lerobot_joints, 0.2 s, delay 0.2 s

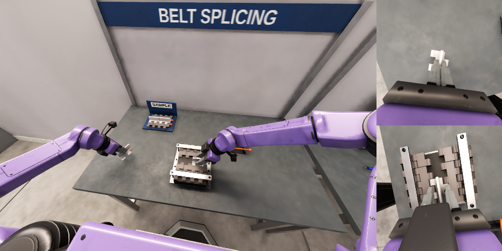R joints 124 21 41 113 130 28 131, 430 -2 937, 0 46 -89, 100 1 1, 30. L joints 90 103 79 126 64 68 -17, 421 396 938, 35 -15 -92, -39 -92 0, 5. Torso joints 780. Base. Camera 129 13 1495, 67 10 -73, 15 -99 0
{"right_j1.pos": 124.4, "right_j2.pos": 20.7, "right_j3.pos": 40.8, "right_j4.pos": 112.9, "right_j5.pos": 129.9, "right_j6.pos": 28.3, "right_j7.pos": 131.1, "right_grip.pos": 32, "left_j1.pos": 89.6, "left_j2.pos": 102.5, "left_j3.pos": 78.6, "left_j4.pos": 126.3, "left_j5.pos": 63.5, "left_j6.pos": 68.1, "left_j7.pos": -17.0, "left_grip.pos": 5, "t1.pos": 779.8, "forward.pos": 0.0, "left.pos": 0.0, "turn_left.pos": 0.0}

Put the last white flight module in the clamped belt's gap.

{"right_j1.pos": 129.8, "right_j2.pos": 30.2, "right_j3.pos": 41.4, "right_j4.pos": 116.0, "right_j5.pos": 126.0, "right_j6.pos": 37.8, "right_j7.pos": 116.4, "right_grip.pos": 32, "left_j1.pos": 93.8, "left_j2.pos": 96.3, "left_j3.pos": 83.8, "left_j4.pos": 128.9, "left_j5.pos": 70.6, "left_j6.pos": 78.4, "left_j7.pos": -34.7, "left_grip.pos": 0, "t1.pos": 779.7, "forward.pos": -0.1, "left.pos": 0.0, "turn_left.pos": 0.0}
